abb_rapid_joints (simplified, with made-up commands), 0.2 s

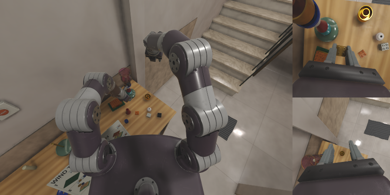R joints -19 29 12 77 148 -38 56, 616 -79 422, 52 -17 -84, -29 -96 1, 48. L joints -1 35 61 63 90 12 46, 516 131 111, 35 -22 -91, -72 -69 -11, 30. Torso joints 830. Base. Camera 12 -1 911, 53 -2 -85, -3 -100 0
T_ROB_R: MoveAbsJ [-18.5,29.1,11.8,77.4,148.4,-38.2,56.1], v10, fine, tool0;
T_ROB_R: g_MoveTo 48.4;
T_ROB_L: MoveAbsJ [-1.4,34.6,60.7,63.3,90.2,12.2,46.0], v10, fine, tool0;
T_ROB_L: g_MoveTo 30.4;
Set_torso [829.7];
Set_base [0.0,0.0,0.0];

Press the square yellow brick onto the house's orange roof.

T_ROB_R: MoveAbsJ [-18.6,29.1,11.8,77.4,148.4,-38.3,56.1], v10, fine, tool0;
T_ROB_L: MoveAbsJ [6.2,39.7,55.1,64.0,80.6,14.8,41.9], v300, fine, tool0;
T_ROB_L: g_MoveTo 18.2;
